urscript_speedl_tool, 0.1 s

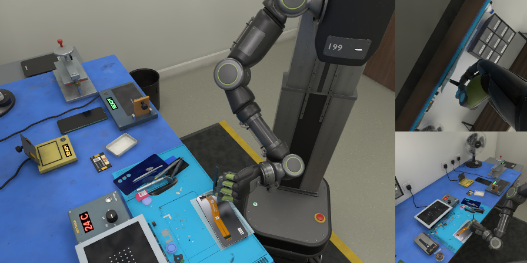R 37 691 516, -94 14 32, -34 -18 -92, 0, tips 17 42 97, 23 56 96, 7 50 61, -12 48 55, -26 45 51. Camera 1502, -1 69 73, 100 1 0

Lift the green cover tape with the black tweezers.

speedl(in_tool([-0.008, -0.003, -0.008, 0.08, 0.03, 0.08]), a=5)
rq_move(255)
set_thumb([0.000, 0.000, 0.000])
set_index([0.000, 0.000, 0.000])
set_middle([0.000, 0.000, 0.000])
set_ring([0.000, 0.000, 0.000])
set_little([0.000, 0.000, 0.000])
